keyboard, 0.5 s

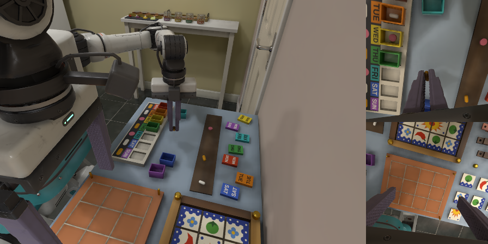R -134 281 169, 0 100 0, -14 0 -99, 128. L -18 447 541, 1 100 -5, 100 0 6, 9. Base. Camera 504, 2 62 78, 100 -3 0

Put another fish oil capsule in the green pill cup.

L> a66 f3 w30 k2 e15 x1
